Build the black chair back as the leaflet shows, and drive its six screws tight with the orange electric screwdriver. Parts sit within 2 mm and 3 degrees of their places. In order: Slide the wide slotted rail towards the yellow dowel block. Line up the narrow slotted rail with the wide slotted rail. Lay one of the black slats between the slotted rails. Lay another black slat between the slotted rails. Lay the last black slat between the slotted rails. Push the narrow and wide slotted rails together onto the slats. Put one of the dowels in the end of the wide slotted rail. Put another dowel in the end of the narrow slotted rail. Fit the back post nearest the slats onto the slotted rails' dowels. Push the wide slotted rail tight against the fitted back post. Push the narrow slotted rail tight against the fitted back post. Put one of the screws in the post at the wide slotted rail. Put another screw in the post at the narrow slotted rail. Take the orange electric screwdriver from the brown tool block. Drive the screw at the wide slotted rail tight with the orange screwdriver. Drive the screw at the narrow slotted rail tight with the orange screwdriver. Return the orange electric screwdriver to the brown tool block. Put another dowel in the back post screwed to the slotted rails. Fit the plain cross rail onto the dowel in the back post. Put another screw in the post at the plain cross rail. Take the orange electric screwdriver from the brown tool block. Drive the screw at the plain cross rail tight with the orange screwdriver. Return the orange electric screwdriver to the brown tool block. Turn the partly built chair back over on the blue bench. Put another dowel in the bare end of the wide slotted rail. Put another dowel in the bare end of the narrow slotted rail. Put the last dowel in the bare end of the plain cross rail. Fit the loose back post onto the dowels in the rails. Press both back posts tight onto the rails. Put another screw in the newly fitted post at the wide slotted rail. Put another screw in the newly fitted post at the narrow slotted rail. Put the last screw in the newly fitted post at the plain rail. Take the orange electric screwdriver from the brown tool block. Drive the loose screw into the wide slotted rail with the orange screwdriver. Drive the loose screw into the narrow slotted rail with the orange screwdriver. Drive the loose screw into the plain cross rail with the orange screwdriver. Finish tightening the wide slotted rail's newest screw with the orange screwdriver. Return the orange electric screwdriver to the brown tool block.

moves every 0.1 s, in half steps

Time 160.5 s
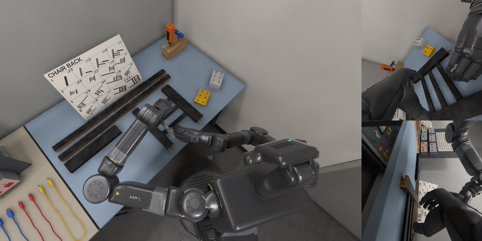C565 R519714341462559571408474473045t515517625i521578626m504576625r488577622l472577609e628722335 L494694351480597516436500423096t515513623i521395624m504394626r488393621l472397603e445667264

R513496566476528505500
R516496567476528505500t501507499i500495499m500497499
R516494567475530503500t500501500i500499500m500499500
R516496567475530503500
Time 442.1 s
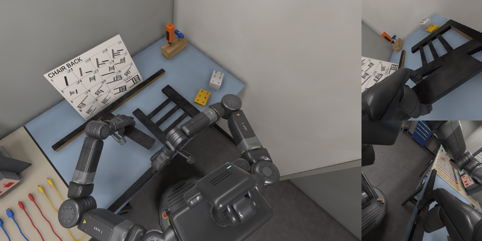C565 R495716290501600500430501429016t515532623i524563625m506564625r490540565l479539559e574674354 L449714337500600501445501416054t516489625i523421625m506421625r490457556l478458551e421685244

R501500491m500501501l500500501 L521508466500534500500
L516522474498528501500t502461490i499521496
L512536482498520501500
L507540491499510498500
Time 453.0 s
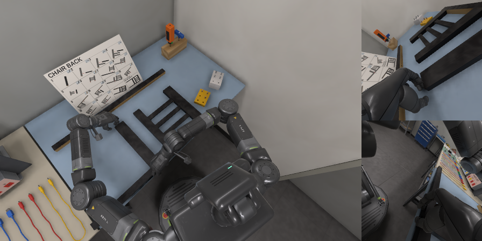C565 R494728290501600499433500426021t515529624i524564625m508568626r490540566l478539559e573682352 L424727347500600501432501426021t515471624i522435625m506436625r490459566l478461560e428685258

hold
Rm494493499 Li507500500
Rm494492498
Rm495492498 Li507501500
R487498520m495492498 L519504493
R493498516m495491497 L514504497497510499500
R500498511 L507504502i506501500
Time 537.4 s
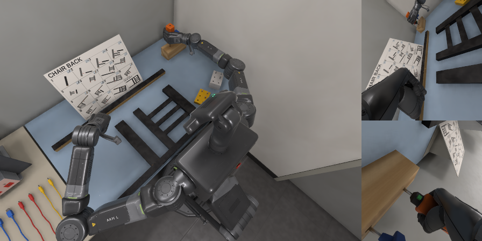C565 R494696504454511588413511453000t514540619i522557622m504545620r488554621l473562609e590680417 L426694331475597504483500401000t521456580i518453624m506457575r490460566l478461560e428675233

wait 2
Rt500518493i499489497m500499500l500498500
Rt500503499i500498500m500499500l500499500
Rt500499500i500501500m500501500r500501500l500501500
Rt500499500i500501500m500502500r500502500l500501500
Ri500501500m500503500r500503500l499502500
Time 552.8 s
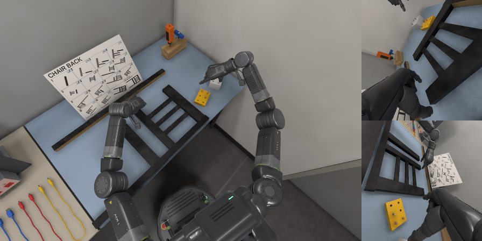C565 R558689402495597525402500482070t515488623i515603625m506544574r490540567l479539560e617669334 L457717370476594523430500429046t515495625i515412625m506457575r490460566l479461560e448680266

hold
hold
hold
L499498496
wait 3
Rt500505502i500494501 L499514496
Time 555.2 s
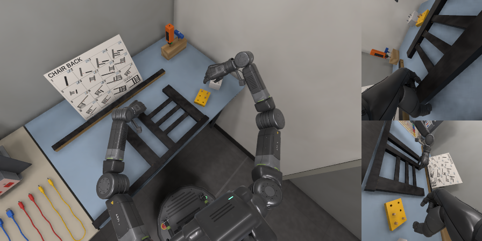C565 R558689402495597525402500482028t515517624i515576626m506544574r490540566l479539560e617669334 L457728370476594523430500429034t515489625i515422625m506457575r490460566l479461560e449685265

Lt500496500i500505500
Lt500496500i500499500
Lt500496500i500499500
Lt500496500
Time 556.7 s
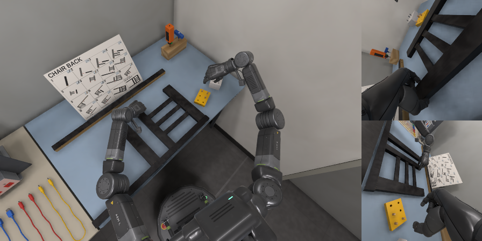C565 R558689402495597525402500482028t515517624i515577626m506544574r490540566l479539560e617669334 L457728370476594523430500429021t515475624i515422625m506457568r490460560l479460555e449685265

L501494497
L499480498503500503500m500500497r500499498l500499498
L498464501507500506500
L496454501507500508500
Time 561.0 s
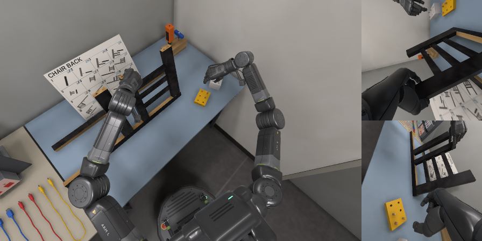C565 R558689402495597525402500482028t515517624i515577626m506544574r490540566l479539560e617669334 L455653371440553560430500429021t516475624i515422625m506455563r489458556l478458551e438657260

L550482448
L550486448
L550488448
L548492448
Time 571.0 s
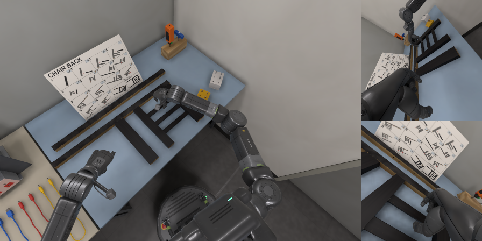C565 R489718382501600500430501572028t515517624i515577626m506544574r490540566l479539560e579681336 L436694290476597511459500409045t515494624i515413626m506456574r490460566l479461560e412672194

R503540501
R504534499
R503526497
R505516496
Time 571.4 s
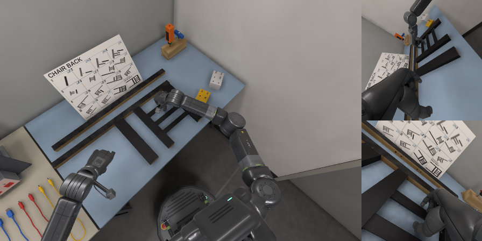C565 R489726382501600500430501572028t515517624i515577626m506544574r490540566l479539560e579685336 L436694290476597511459500409045t515494624i515413626m506456574r490460566l479461560e412672194

R507506495
R507500495
hold
R504498499
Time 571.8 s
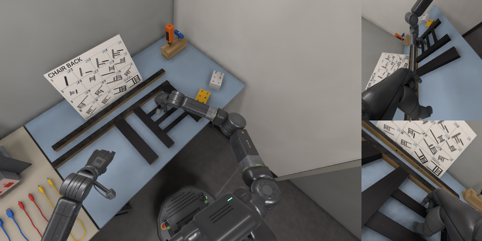C565 R489728381501600500430501572028t515517624i515577626m506544574r490540566l479539560e580686335 L436694290476597511459500409045t515494624i515413626m506456574r490460566l479461560e412672194

hold
hold
R504498499
hold
R503498497
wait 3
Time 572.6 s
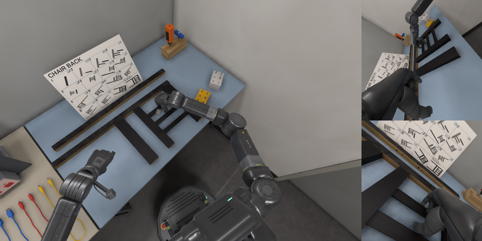C565 R490728381501600500430501572028t515517624i515577626m506544574r490540566l479539560e580686335 L436694290476597511459500409045t515494624i515413626m506456574r490460566l479461560e412672194

R499484503501500502500
R501472502e498482505
R519468482
R544476459
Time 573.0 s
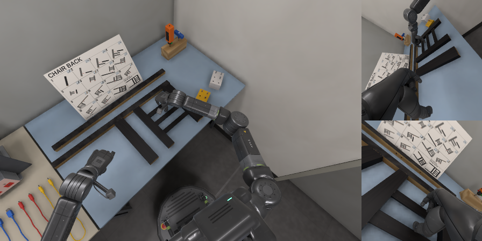C565 R492723378500600500430500572028t515517624i515577626m506544574r490540566l479539560e582683336 L435694290476597511459500409045t515494624i515413626m506456574r490460566l479461560e412672194

R558490445
R558502445
R539520463
R517530484
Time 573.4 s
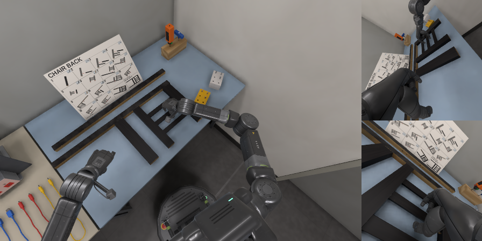C565 R501725370500600501430499572028t515517624i515577626m506544574r490540566l479539560e595686336 L436694290476597511459500409045t515494624i515413626m506456574r490460566l479461560e412672194

R507526491
R506510493
R507500495
hold
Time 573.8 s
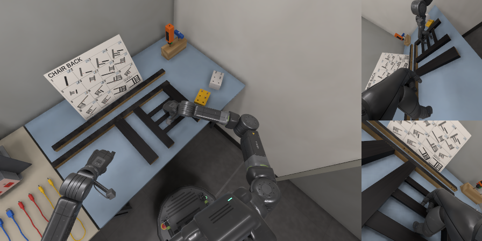C565 R502728368500600500430500572028t515517624i515577626m506544574r490540566l479539560e596688335 L436694290476597511459500409045t515494624i515413626m506456574r490460566l479461560e412672194

hold
hold
R496484501
R498474501
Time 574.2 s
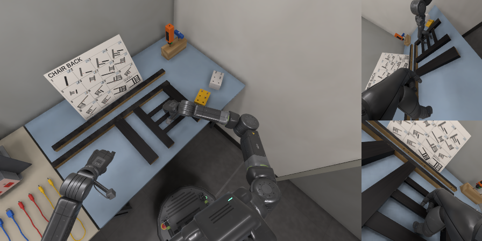C565 R501726369500600500430500572028t515517624i515577626m506544574r490540566l479539560e596687335 L436694290476597511459500409045t515494624i515413626m506456574r490460566l479461560e412672194

R517470484
R541476462e541486501
R556486446
R557500443
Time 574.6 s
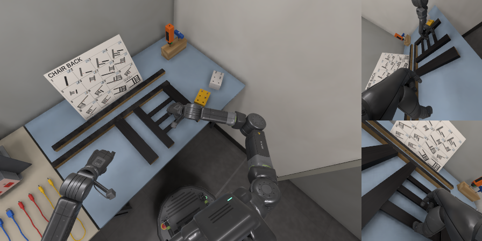C565 R510722361500600501430499572028t515517624i515577626m506544574r490540566l479539560e604685335 L436694290476597511459500409045t515494624i515413626m506456574r490460566l479461560e412672194

R540520460
R520532481
R508526493499500498500
R508510493
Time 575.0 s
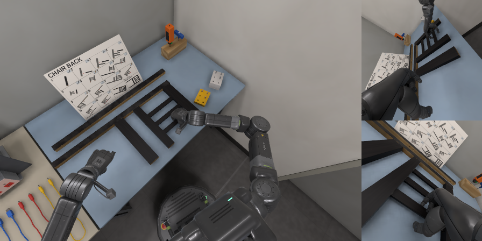C565 R514728357500600500430500572028t515517624i515577626m506544574r490540566l479539560e609687333 L436694290476597511459500409045t515494624i515413626m506456574r490460566l479461560e412672195

hold
hold
hold
hold
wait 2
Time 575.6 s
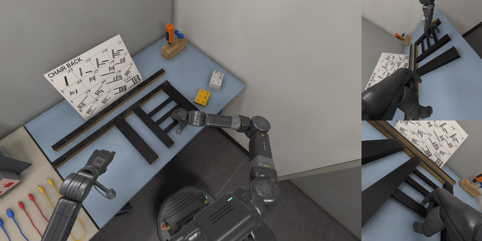C565 R514727356501600500430500572028t515517624i515577626m506544574r490540566l479539560e610687333 L436694290476597511459500409045t515494624i515413626m506456574r490460566l479461560e412672195

R498484501
R495466504500498500500t500503500i500497500
R494446507498492501500t500509500i500491500
R495438509494482502500t500504499i500495499
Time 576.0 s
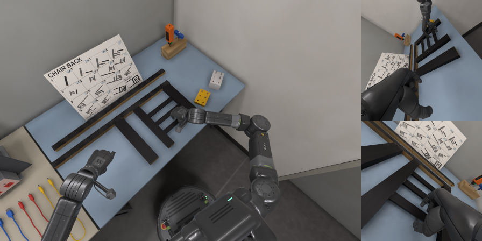C565 R513722357500600500429501570024t515520624i515574626m506544574r490540566l479539560e609685334 L436694290476597511459500409045t515494624i515413626m506456574r490460566l479461560e412672195

R494448511491472504500t501520495i502480495m500500498r500500498l500500498
R492470512489466504500t500502500i500496500m500499500r500500501l499500500
R490484513488464503500t500501501m500500501r500500501l500500501
R490488513488464503500i499505502m500500501r500500501l500500501
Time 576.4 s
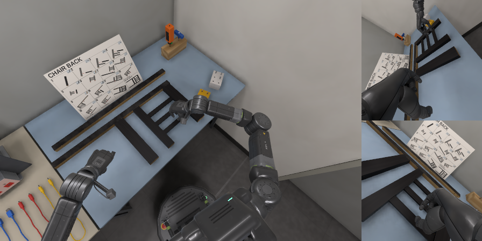C565 R511714359500600492414504552010t515528623i516565625m506543574r490540566l478539559e607682335 L436694290476597511459500409045t515494624i515413626m506456574r490460566l479461560e412672195

R490490513489464504500t501517495i502483494m500500498r500500498l501500499
R490492513487464505500t500501500i500499500m500501500r500500499l501500500
R491492514486462503500t501510498i501491498m500500499l500500499
R490492513488462503500t499491503i498510503m500500501r500500501l500500501
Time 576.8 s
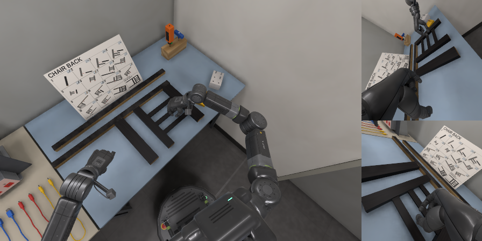C565 R509713362501598482404505527003t515534623i516559624m506544574r490540565l479539559e602682336 L436694290476597511459500409045t515494624i515413626m506456574r490460566l479461560e412672195

R490492513489464504500
R490492513489464504500m500500501
R490492513488464503500
R487492511488464503500i500501500
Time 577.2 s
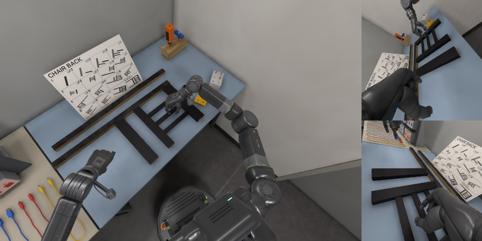C565 R507712364503597475400504503011t515528625i515565625m506544574r490540566l479539560e591681337 L436694290476597511459500409045t515494624i515413626m506456574r490460566l479461560e412672194

R489494511490466502500
R491494510493468503500
R496494506494478502500
R497496503496488501500
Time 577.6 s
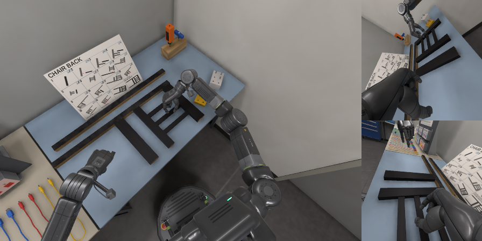C565 R504710366508595469402501478011t515528625i515565625m506544574r490540566l479539560e578678337 L435694290476597511459500409045t515494624i515413626m506456574r490460566l479461560e412672194

R501498502498492501500
R500496500498492501500
R500496500498494501500
hold
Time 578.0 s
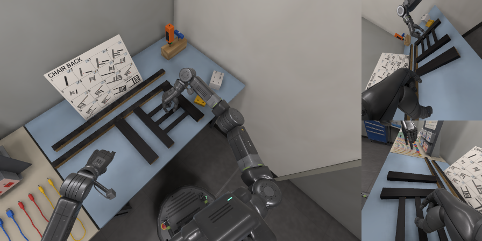C565 R504710367509594467404500472011t515528625i515565625m506544574r490540566l479539560e573676337 L436694290476597511459500409045t515494624i515413626m506456574r490460566l479461560e412672194

hold
hold
B502497495
B509490482
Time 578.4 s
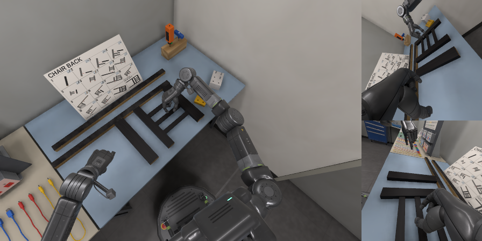C565 R504710367509594468404500473011t515528625i515565625m506544574r490540566l479539560e574676337 L436694291476597511459500409045t515494624i515413626m506456574r490460566l479461560e412672195

B518480465
B526470449
B531464440
B531463438
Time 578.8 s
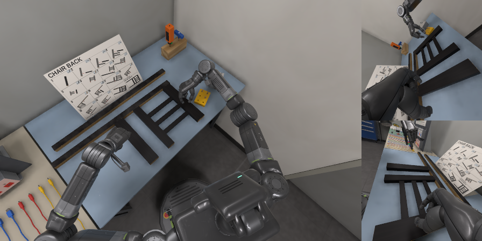C565 R531710386505594466401500486011t515528625i515565625m506544574r490540566l479539560e595676346 L452694320478597514447500415045t515494624i515413626m506456574r490460566l479461560e416672229

B528467445
B521475457
B512486475
hold
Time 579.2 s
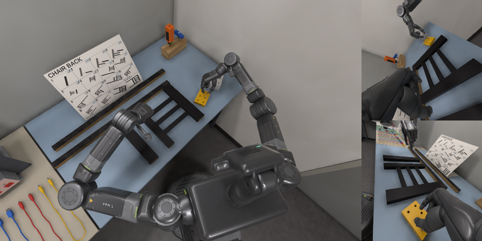C565 R558711402500594466400500499011t515528625i515565625m506544574r490540566l479539560e617676353 L472694346479596516436499423045t515494624i515413626m506456574r490460566l479461560e423672258

hold
hold
hold
hold
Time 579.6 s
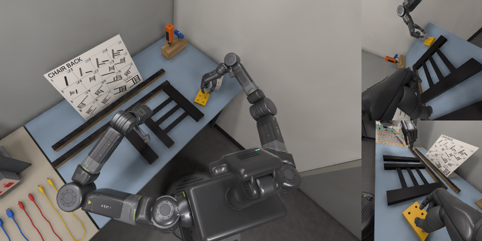C565 R557710400500594466400500499011t515528625i515565625m506544574r490540566l479539560e616676353 L471694344480597517437500423045t515494624i515413626m506456574r490460566l479461560e423672259

hold
hold
hold
hold
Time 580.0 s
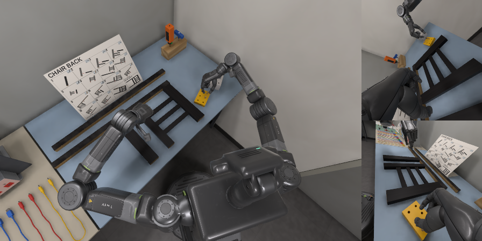C565 R557710401500594466400500499011t515528625i515565625m506544574r490540566l479539560e616676353 L471694345480597517436500423045t515494624i515413626m506456574r490460566l479461560e423672259

hold
R504498499 L516504517497502497500t500503501i500497500
L532512537493502494500t500505501i500495500
R504498500 L548522556492502490500t500504500
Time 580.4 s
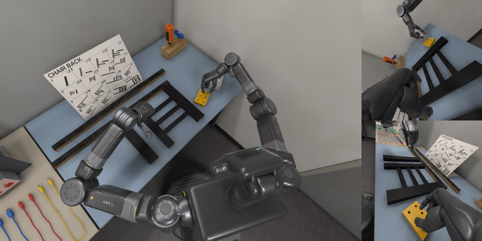C565 R557710400500594466400500499011t515528625i515565625m506544574r490540566l479539560e616676353 L474695348482597514436500423049t515497625i515410626m506456574r490460566l479461560e424674264

L555526568489504487500
L559528573488504485500
L562526574488504485500
L562526574489504487500
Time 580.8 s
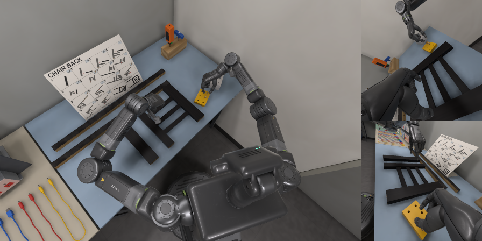C565 R558710401500594466400500499011t515528625i515565625m506544574r490540566l479539560e616676353 L486702363492600505434499425052t515499624i515408626m506456574r490460566l479461560e433678282

L562528574490504487500
L560528575490504487500
L559528573490504487500
L560528575490504487500
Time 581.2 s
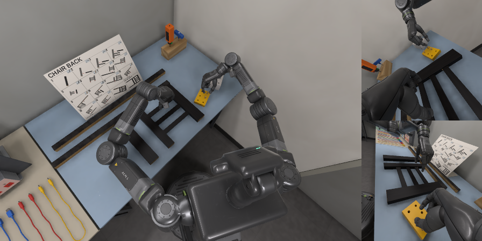C565 R558710401500594466400500499011t515528625i515565625m506544574r490540566l479539560e616676353 L500708379502600496431499427052t515499624i515408626m506456574r490460566l479461560e446682299

L557528574489504487500e579498570
L557528572489504487500e585492567
L553524569490504487500
L542520552494502490500
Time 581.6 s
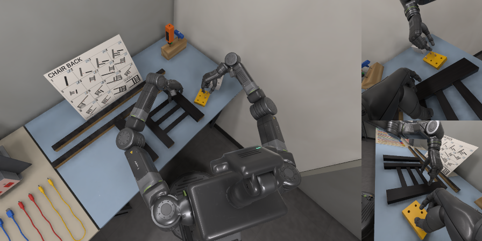C565 R558710401500594466400500499011t515528625i515565625m506544574r490540566l479539560e616676353 L512714394511598487429499430052t515499624i515408626m506456574r490460566l479461560e464681313

L529512534497500493500
R500496496 L512504515
hold
hold
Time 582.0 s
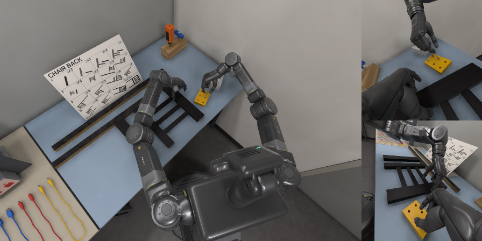C565 R558710401500594466400500499011t515528625i515565625m506544574r490540566l479539560e617676353 L516716399515598485428500430052t515499624i515408626m506456574r490460566l479461560e471680316

L499498496500500500500
L499498498
hold
hold
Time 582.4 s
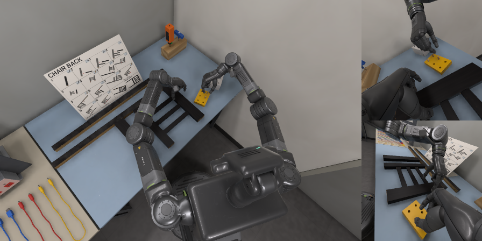C565 R558710401500594466400500499011t515528625i515565625m506544574r490540566l479539560e616676353 L516716399515598485428500430052t515499624i515408626m506456574r490460566l479461560e471680316

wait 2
R499498496 L497496497
R498498494
L497496497
hold
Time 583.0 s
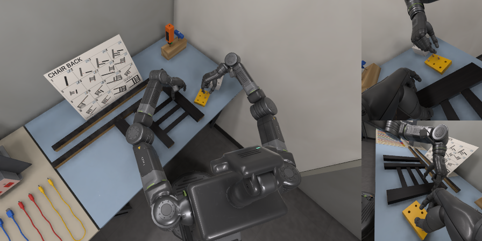C565 R558710400500594466400500499011t515528625i515565625m506544574r490540566l479539560e617676353 L516716399515598485428500430052t515499624i515408626m506456574r490460566l479461560e471680316

hold
hold
R499518498
R499538496
R499548496
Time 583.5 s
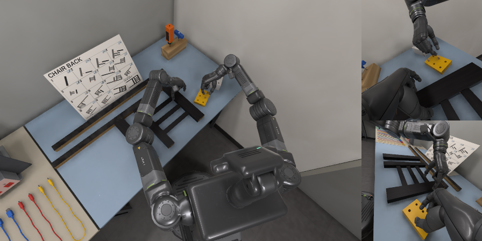C565 R558715401500594466400500499011t515528625i515565625m506544574r490540566l479539560e616678352 L516716399515598485428500430052t515499624i515408626m506456574r490460566l479461560e471680316

R499542496
R499534496
R499524496
R499514498
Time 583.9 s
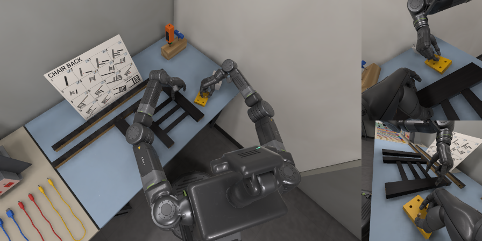C565 R557722401500594466400500499011t515528625i515565625m506544574r490540566l479539560e616682352 L516716399515598485428500430052t515499624i515408626m506456574r490460566l479461560e471680316

hold
hold
hold
Rt500506499i500496500
R500498496
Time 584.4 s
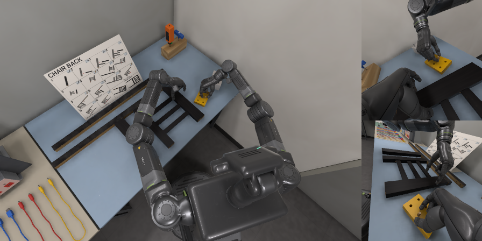C565 R557723401500594466400500499011t515528625i515564625m506544574r490540566l479539560e615682352 L516716399515598485428500430052t515499624i515408626m506456574r490460566l479461560e471680316

Ri500496500
Rt499504500i500496500
Ri500496500
Rt500503500i501496500
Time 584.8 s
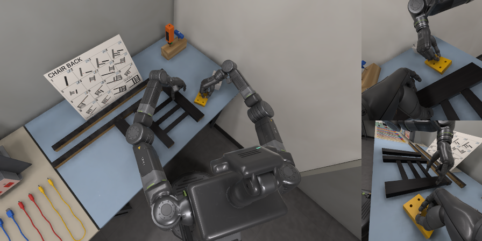C565 R557723400500594466400500499001t515535624i516558625m506544574r490540566l479539560e616682352 L516716399515598485428500430052t515499624i515408626m506456574r490460566l479461560e471680316

Rt500504500i501495500
Rt500504500i501496500
Rt500499500i500497500
Rt500503499i500496499m500500499r500500499l500500499
